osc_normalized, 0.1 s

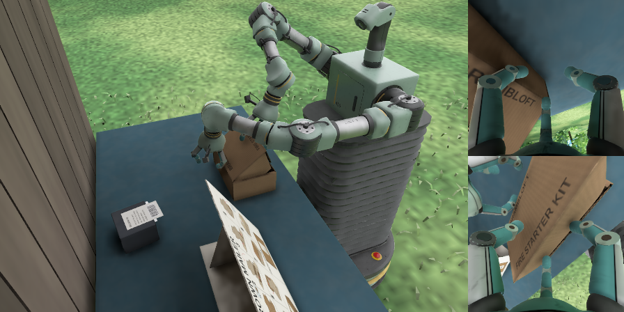R 477 3 157, 39 0 -92, -92 0 -39, 83, tips 0 -49 147, 43 26 146, -43 26 146. L 639 -30 93, 3 -34 -94, 100 0 3, 68, tips 0 42 146, 37 -20 147, -36 -21 147. Base. Camera 858 941 853, -24 -76 -61, -94 33 -3

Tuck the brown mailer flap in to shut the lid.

[0.000, 0.000, 0.000, 0.000, 0.000, 0.000, -0.17, 0.000, 0.000, 0.000, 0.000, 0.000, 0.000, -0.005, -0.003, 0.006, 0.000, 0.000, 0.000, 0.000, 0.000, 0.000, 0.04, 0.000, 0.000, 0.000, 0.000, 0.000, 0.000, 0.000, 0.000, 0.000, 0.000, 0.000, 0.000]
